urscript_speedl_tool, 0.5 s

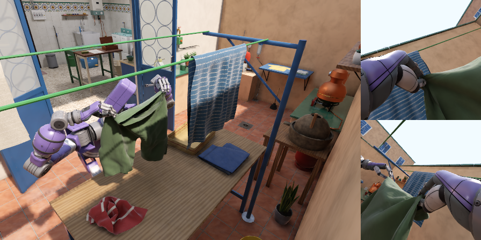R -308 489 882, 79 53 31, 49 -85 19, 0, tips 15 49 120, 21 59 126, 2 55 125, -12 51 122. L -82 470 1137, 28 43 -86, -14 90 40, 0, tips 18 -45 121, 21 -59 126, 5 -53 124, -13 -51 121. Base. Camera 995, 2 50 87, 100 -4 0

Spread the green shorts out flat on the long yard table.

speedl(in_tool([0.000, 0.000, 0.000, 0.00, 0.00, 0.00]), a=5) # right
rq_move(255) # right
set_thumb([0.000, 0.000, 0.000]) # right
set_index([0.000, 0.000, 0.000]) # right
set_middle([0.000, 0.000, 0.000]) # right
set_ring([0.000, 0.000, 0.000]) # right
speedl(in_tool([0.000, 0.000, 0.000, 0.00, 0.00, 0.00]), a=5) # left
rq_move(255) # left
set_thumb([0.000, 0.000, 0.000]) # left
set_index([0.000, 0.000, 0.000]) # left
set_middle([0.000, 0.000, 0.000]) # left
set_ring([0.000, 0.000, 0.000]) # left
set_base([0.000, 0.000, 0.000])
